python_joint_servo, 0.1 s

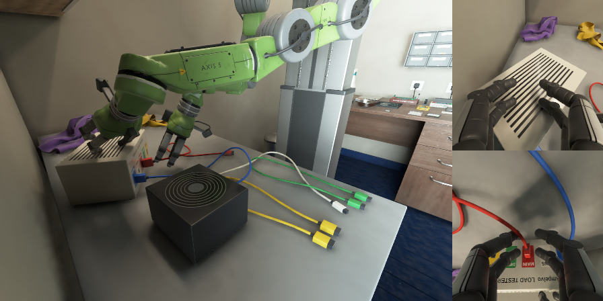R joints -22 -18 56 62 6 -99 -4, 544 -123 59, 42 -28 -87, 56 83 0, 24, tips 18 -20 146, 18 20 147, -18 20 147, -18 -20 146. L joints -16 43 19 22 74 -77 32, 672 -159 141, 14 -79 -59, -99 -17 -1, 36, tips 18 26 147, 18 -26 147, -18 -27 147, -18 28 147. Torso joints 745. Base. Camera 786 400 325, -62 -67 -41, -72 69 -2
right.servo_j([-0.381, -0.310, 0.969, 1.080, 0.099, -1.727, -0.068])
right.gripper.move(0.024)
right.move_thumb(0.018, -0.020, 0.146)
right.move_index(0.018, 0.020, 0.147)
right.move_middle(-0.018, 0.020, 0.147)
right.move_ring(-0.018, -0.020, 0.146)
left.servo_j([-0.278, 0.746, 0.334, 0.379, 1.298, -1.346, 0.561])
left.gripper.move(0.036)
left.move_thumb(0.018, 0.026, 0.147)
left.move_index(0.018, -0.026, 0.147)
left.move_middle(-0.018, -0.027, 0.147)
left.move_ring(-0.018, 0.028, 0.147)
torso.move(0.745)
base.move(0.000, 0.000, 0.000)

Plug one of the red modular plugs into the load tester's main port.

right.servo_j([-0.374, -0.299, 0.961, 1.070, 0.097, -1.718, -0.075])
right.move_thumb(0.018, -0.019, 0.146)
right.move_index(0.018, 0.020, 0.146)
right.move_ring(-0.018, -0.020, 0.147)
left.servo_j([-0.282, 0.768, 0.295, 0.365, 1.297, -1.327, 0.532])
left.gripper.move(0.037)
left.move_thumb(0.018, 0.027, 0.146)
left.move_middle(-0.018, -0.026, 0.147)
left.move_ring(-0.018, 0.023, 0.147)
